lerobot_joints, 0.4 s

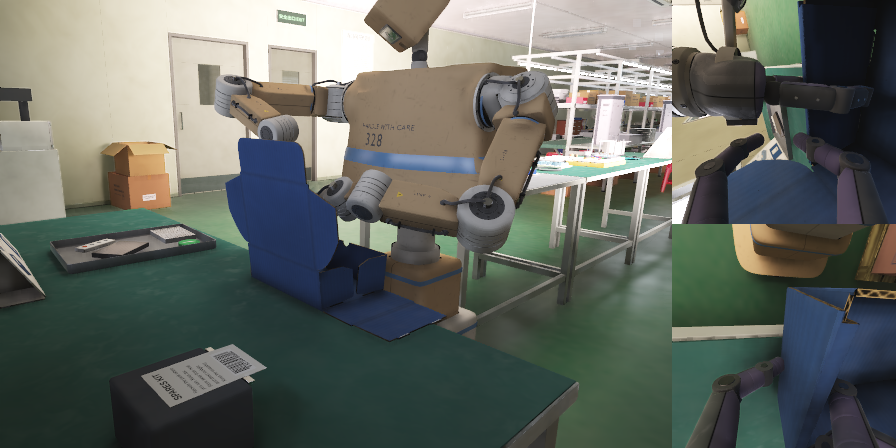R joints 98 23 -117 125 -55 -24 95, 333 -128 823, 22 22 -95, -3 98 22, 4, tips 0 -6 142, 0 14 145. L joints 46 15 -64 98 -35 -14 40, 371 -129 909, 16 -91 -37, 11 39 -91, 33, tips 0 19 143, 0 -31 146. Torso joints 470. Base. Camera 950 749 1159, -65 -73 -23, -75 66 1
{"right_j1.pos": 97.5, "right_j2.pos": 23.5, "right_j3.pos": -117.3, "right_j4.pos": 125.2, "right_j5.pos": -54.7, "right_j6.pos": -24.1, "right_j7.pos": 94.7, "right_grip.pos": 3, "right_thumb_x.pos": 0.0, "right_thumb_y.pos": -6.2, "right_thumb_z.pos": 142.2, "right_index_x.pos": 0.0, "right_index_y.pos": 14.1, "right_index_z.pos": 145.4, "left_j1.pos": 46.1, "left_j2.pos": 14.7, "left_j3.pos": -64.4, "left_j4.pos": 97.6, "left_j5.pos": -34.7, "left_j6.pos": -14.0, "left_j7.pos": 40.0, "left_grip.pos": 26, "left_thumb_x.pos": 0.0, "left_thumb_y.pos": 18.6, "left_thumb_z.pos": 142.9, "left_index_x.pos": 0.0, "left_index_y.pos": -30.6, "left_index_z.pos": 146.3, "t1.pos": 470.2, "forward.pos": 0.0, "left.pos": 0.0, "turn_left.pos": 0.0}

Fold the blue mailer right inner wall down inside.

{"right_j1.pos": 97.4, "right_j2.pos": 23.4, "right_j3.pos": -117.3, "right_j4.pos": 125.0, "right_j5.pos": -54.6, "right_j6.pos": -24.0, "right_j7.pos": 94.5, "right_grip.pos": 0, "right_thumb_x.pos": 0.0, "right_thumb_y.pos": -0.2, "right_thumb_z.pos": 140.2, "right_index_x.pos": 0.0, "right_index_y.pos": -4.0, "right_index_z.pos": 137.3, "left_j1.pos": 45.7, "left_j2.pos": 14.4, "left_j3.pos": -64.6, "left_j4.pos": 96.6, "left_j5.pos": -34.8, "left_j6.pos": -13.7, "left_j7.pos": 39.8, "left_grip.pos": 56, "left_thumb_x.pos": 0.0, "left_thumb_y.pos": 57.2, "left_thumb_z.pos": 146.3, "left_index_x.pos": 0.0, "left_index_y.pos": -31.0, "left_index_z.pos": 146.3, "t1.pos": 469.6, "forward.pos": 0.0, "left.pos": 0.0, "turn_left.pos": 0.0}
